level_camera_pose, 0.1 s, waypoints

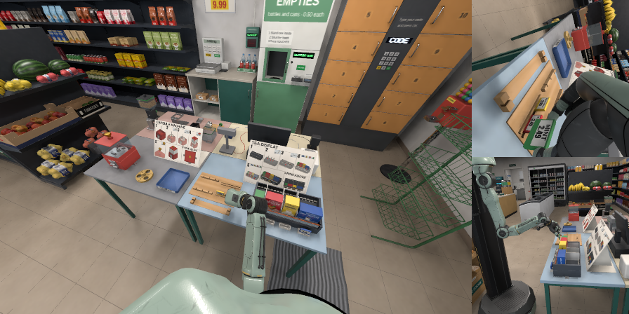R 5 779 482, 18 82 54, -95 0 32, 30, tips 19 22 148, 19 87 150, 8 53 77, -13 50 68. Base. Head 51 43. Camera 896, 0 68 73, 100 0 0
R501695370518582554405500532030t500500500i500500500m500500500r500500500 B500500500 E500500

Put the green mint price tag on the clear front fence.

R519700356518582554405500532015t500510499i501489498r499502500 E496500
